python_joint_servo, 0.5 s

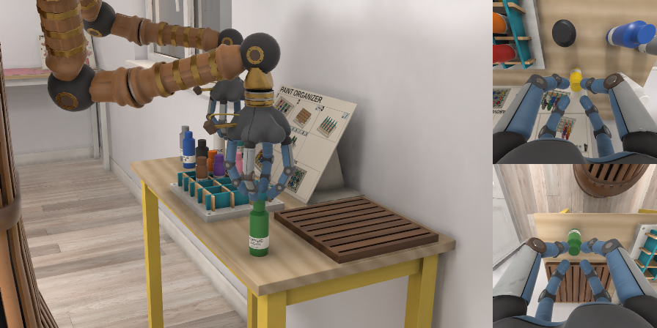R joints 90 -32 -67 122 -31 -106 -86, 463 -239 968, 0 0 -100, 65 76 0, 37, tips 0 -29 179, 28 0 179, 0 28 179, -28 0 179. L joints 68 55 -101 96 54 -84 -7, 618 365 948, 0 0 -100, -76 65 0, 36, tips 0 28 178, 28 0 178, 0 -28 179, -28 0 179. Torso joints 583. Base. Camera 20 -1302 1351, 35 90 -27, 93 -36 0
right.servo_j([1.579, -0.562, -1.168, 2.131, -0.535, -1.846, -1.498])
right.gripper.move(0.037)
right.move_thumb(0.000, -0.029, 0.179)
right.move_index(0.028, 0.000, 0.179)
right.move_middle(0.000, 0.028, 0.179)
right.move_ring(-0.028, 0.000, 0.179)
left.servo_j([1.180, 0.963, -1.765, 1.672, 0.941, -1.470, -0.127])
left.gripper.move(0.036)
left.move_thumb(0.000, 0.028, 0.178)
left.move_index(0.028, 0.000, 0.178)
left.move_middle(0.000, -0.028, 0.179)
left.move_ring(-0.028, 0.000, 0.179)
torso.move(0.583)
base.move(0.000, 0.000, 0.000)

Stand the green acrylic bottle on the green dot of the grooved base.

right.gripper.move(0.038)
right.move_middle(0.000, 0.029, 0.179)
right.move_ring(-0.029, 0.000, 0.179)
left.servo_j([1.176, 0.931, -1.785, 1.612, 0.910, -1.424, -0.155])
